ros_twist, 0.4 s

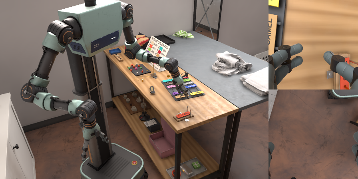R 346 -384 146, 0 0 -100, 0 100 0, 126, tips 0 -75 146, 12 74 147, -12 74 147. L 448 359 88, 38 12 -92, 80 -54 26, 34, tips 0 26 145, 12 -25 147, -12 -25 147. Base. Camera 1056 -906 976, -55 66 -51, 79 60 -7

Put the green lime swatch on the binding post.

right_twist: {linear: {x: 0.001, y: 0.000, z: 0.000}, angular: {x: 0.00, y: 0.00, z: 0.00}}
right_gripper: {position: 0.126}
right_thumb: {thumb_x: 0.000, thumb_y: 0.000, thumb_z: 0.000}
right_index: {index_x: 0.000, index_y: 0.000, index_z: 0.000}
right_middle: {middle_x: 0.000, middle_y: 0.000, middle_z: 0.000}
left_twist: {linear: {x: -0.103, y: 0.212, z: -0.020}, angular: {x: 0.26, y: 0.10, z: -0.02}}
left_gripper: {position: 0.034}
left_thumb: {thumb_x: 0.000, thumb_y: 0.000, thumb_z: 0.000}
left_index: {index_x: 0.000, index_y: 0.000, index_z: 0.000}
left_middle: {middle_x: 0.000, middle_y: 0.000, middle_z: 0.000}
cmd_vel: {linear: {x: 0.000, y: 0.000}, angular: {z: 0.000}}
